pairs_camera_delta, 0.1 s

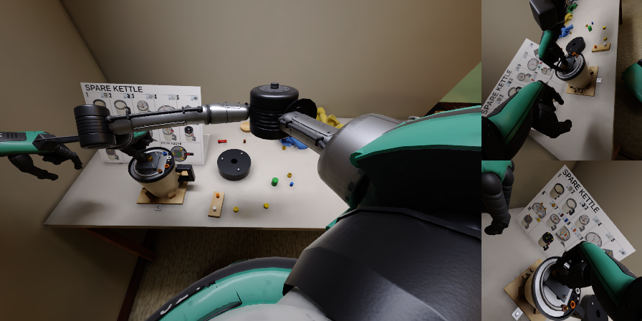R -307 -13 510, -2 62 79, -30 -75 58, 0, tips 5 37 125, 26 54 126, 7 45 70, -10 41 62, -22 40 56. L -458 26 438, -4 63 78, -75 49 -43, 22, tips 15 -21 124, 15 -73 125, 6 -43 74, -10 -40 66, -21 -39 60. Base. Head -32 48. Camera 567, 3 -63 -77

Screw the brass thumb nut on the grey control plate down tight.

R: position x=+0 y=+1 z=+0 thumb thumb_x=+9 thumb_y=+6 thumb_z=-2 index index_x=-4 index_y=-8 index_z=-3 middle middle_x=+0 middle_y=+0 middle_z=+0 ring ring_x=+0 ring_y=+0 ring_z=-1 little little_x=+0 little_y=+0 little_z=+0 | L: position x=+0 y=+0 z=+0 grip=+1 thumb thumb_x=+0 thumb_y=+0 thumb_z=+0 index index_x=+0 index_y=+1 index_z=+0 middle middle_x=+0 middle_y=+0 middle_z=+0 ring ring_x=+0 ring_y=+0 ring_z=-1 little little_x=+0 little_y=-1 little_z=-1 | base forward=+0 left=+0 turn_left=+0.0
